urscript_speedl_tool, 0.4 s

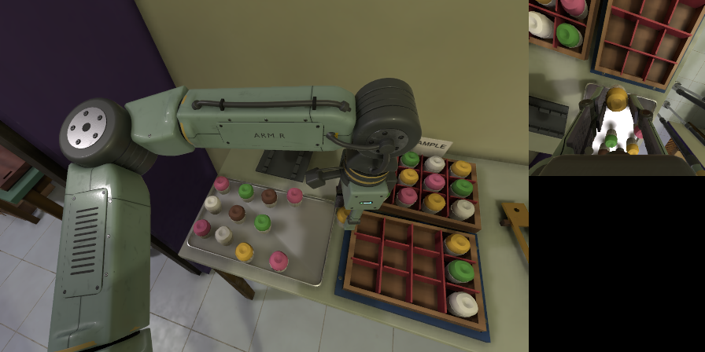R 111 463 218, -1 100 1, -4 1 -100, 37. Base. Camera 584, -10 82 56, 99 12 0

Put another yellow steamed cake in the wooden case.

speedl(in_tool([0.173, 0.166, -0.001, 0.00, 0.01, -0.68]), a=5)
rq_move(176)
set_base([0.000, 0.000, 0.000])
